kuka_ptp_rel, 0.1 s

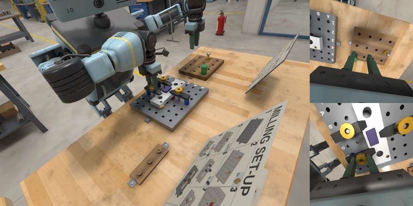R joints 133 12 -91 114 -77 86 21, 357 18 99, -1 0 -100, 99 -16 -1, 32. L joints 144 74 -91 125 -71 104 -126, 379 343 168, -1 0 -100, -2 100 0, 34. Torso joints 365. Base. Camera 812 -376 508, -58 49 -65, 73 66 -15

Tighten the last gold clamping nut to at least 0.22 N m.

R: PTP_REL {A1 0.75, A2 0.06, A3 -0.67, A4 0.18, A5 0.31, A6 -0.86, A7 12.49}
R: GRIP(21.2)
